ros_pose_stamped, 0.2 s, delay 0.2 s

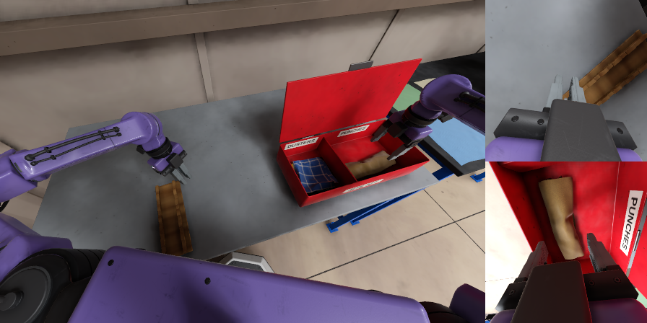R 562 -415 135, 0 1 -100, 90 43 1, 72. L 366 246 88, -14 -31 -94, -92 39 1, 16. Base. Head 9 56. Camera 120 11 601, 55 8 -83, 15 -99 0
right_pose: {position: {x: 0.5624, y: -0.4152, z: 0.1351}, orientation: {x: 0.532, y: 0.846, z: 0.004, w: 0.001}}
right_gripper: {position: 0.0720}
left_pose: {position: {x: 0.3665, y: 0.2458, z: 0.0877}, orientation: {x: 0.545, y: -0.821, z: 0.094, w: 0.146}}
left_gripper: {position: 0.0156}
base: {forward: 0.0000, left: 0.0000, turn_left: 0.000}
head: {pan: 0.151, tilt: 0.978}

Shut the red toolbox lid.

right_pose: {position: {x: 0.5700, y: -0.4119, z: 0.1781}, orientation: {x: 0.532, y: 0.846, z: 0.002, w: 0.000}}
left_pose: {position: {x: 0.3665, y: 0.2459, z: 0.0877}, orientation: {x: 0.544, y: -0.821, z: 0.094, w: 0.146}}
head: {pan: 0.151, tilt: 0.976}
